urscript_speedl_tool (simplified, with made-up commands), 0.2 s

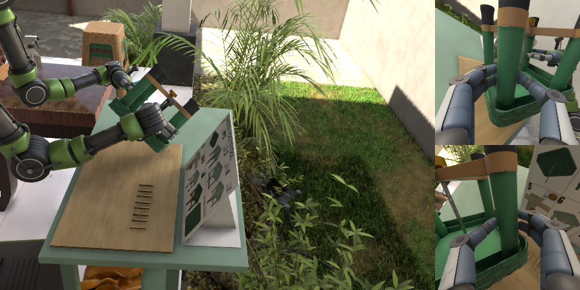R -95 745 1182, 36 71 60, 68 24 -69, 28, tips 0 -23 145, 12 23 146, -12 23 146. L -220 748 1389, 71 26 -65, -33 -70 -64, 28, tips 0 23 144, 12 -23 146, -12 -23 146. Base. Camera 950, 6 56 83, 99 -10 0

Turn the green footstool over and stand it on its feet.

right: speedl(in_tool([-0.015, -0.016, -0.033, -0.15, -0.68, 0.51]), a=5)
right: rq_move(228)
right: set_thumb([0.000, 0.000, 0.000])
right: set_index([0.000, 0.000, 0.000])
right: set_middle([0.000, 0.000, 0.000])
left: speedl(in_tool([0.040, -0.007, 0.001, -0.14, -0.53, -0.73]), a=5)
left: rq_move(227)
left: set_thumb([0.000, 0.000, 0.000])
left: set_index([0.000, 0.000, 0.000])
left: set_middle([0.000, 0.000, 0.000])
set_base([0.000, 0.000, 0.00])
